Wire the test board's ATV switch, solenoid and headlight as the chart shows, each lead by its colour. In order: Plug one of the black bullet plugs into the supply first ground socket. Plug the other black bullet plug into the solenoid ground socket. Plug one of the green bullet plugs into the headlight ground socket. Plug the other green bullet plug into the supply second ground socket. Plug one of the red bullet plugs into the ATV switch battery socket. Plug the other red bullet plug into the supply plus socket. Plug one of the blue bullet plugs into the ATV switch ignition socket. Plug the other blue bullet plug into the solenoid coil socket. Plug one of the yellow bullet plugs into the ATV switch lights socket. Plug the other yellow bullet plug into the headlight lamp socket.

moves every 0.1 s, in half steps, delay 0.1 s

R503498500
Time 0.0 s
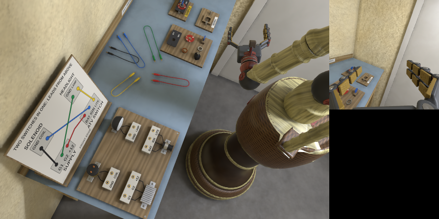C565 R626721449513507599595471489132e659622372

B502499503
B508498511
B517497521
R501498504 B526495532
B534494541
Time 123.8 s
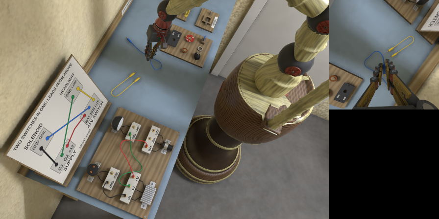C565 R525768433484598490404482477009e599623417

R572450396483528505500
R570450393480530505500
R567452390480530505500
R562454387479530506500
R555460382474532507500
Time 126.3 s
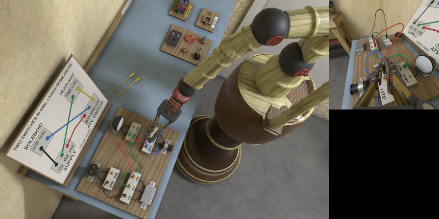C565 R526785338450558436420497560009e605650388

hold
hold
hold
hold
hold
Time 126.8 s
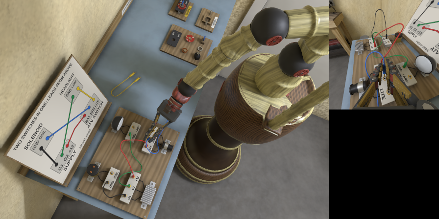C565 R526785338450558436420497560009e605649388

hold
hold
hold
hold
hold
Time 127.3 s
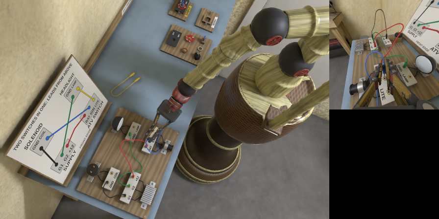C565 R526785338450558436420497560009e604649388

hold
hold
hold
hold
hold
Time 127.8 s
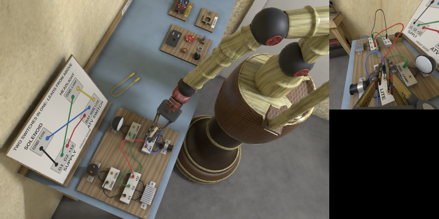C565 R526785338450558436420497560009e604649388

hold
hold
hold
hold
R503498500
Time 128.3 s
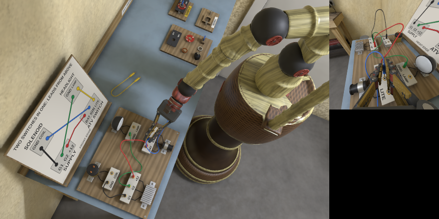C565 R526785338450558436420497560009e604649388

R503506503
R503514503
R503514503
R501510501
R503508503
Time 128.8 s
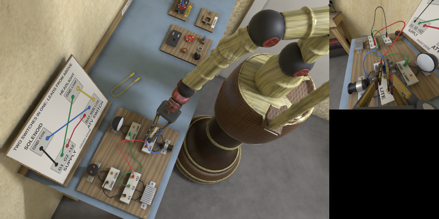C565 R526787338450558435420497559009e603652388

R506510503
R505506506
R508502509
R512500513
R518498519
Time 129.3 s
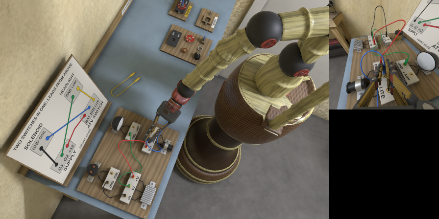C565 R526789339450557435420497559009e602653388

R520498522501500499500
R522502524
R519506518
R512508510
R508514503
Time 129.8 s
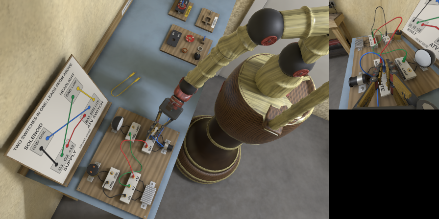C565 R529789342449556435420497559009e603653390

R507520502
R508526503
R508528503
hold
R510524505
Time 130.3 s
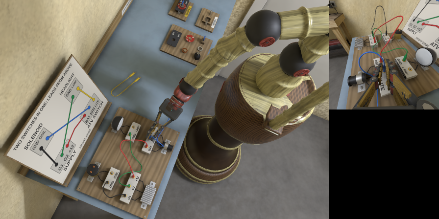C565 R529790342449555434419496559009e602655391

hold
hold
hold
hold
hold
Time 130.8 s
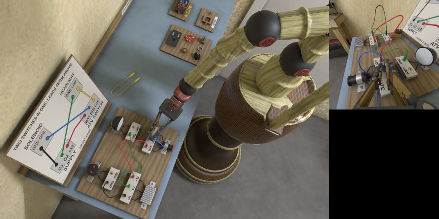C565 R529791342449555434419496559009e602656391

hold
hold
hold
hold
hold
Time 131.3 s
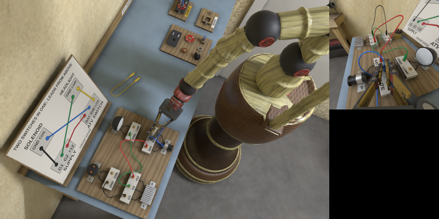C565 R529791342449555434419497559009e602656391

hold
R506508503
R503500503504500496512
R501498501
Re489490494
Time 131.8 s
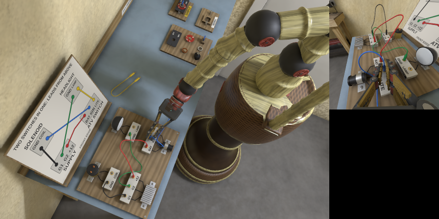C565 R529791342450556434419497559009e602655391

hold
R504496502
hold
R506494503
R512482513
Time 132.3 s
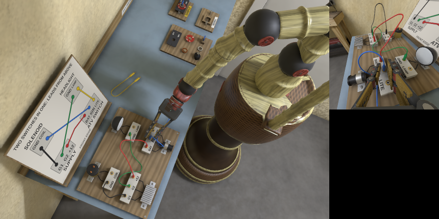C565 R529791342450557435419497559021e601654390

R523464528
R537440550506500497500
R551424564513500491500
R558416575531500477500
R563424581550498468500
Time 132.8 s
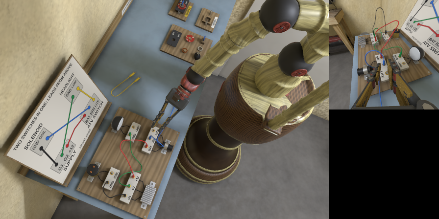C565 R537779353452563439420497559021e609642394

R559454585565492467500
R557494592571486471500
R551530597562478476500
R552554601550472481500
R546560583533474483500
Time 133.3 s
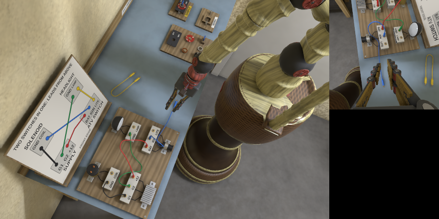C565 R551775375476594477412489547021e612615392

R533548551522484485500
R520534525515492486500
R515532513515494486500
R512534513515494486500
R511534515513494488500
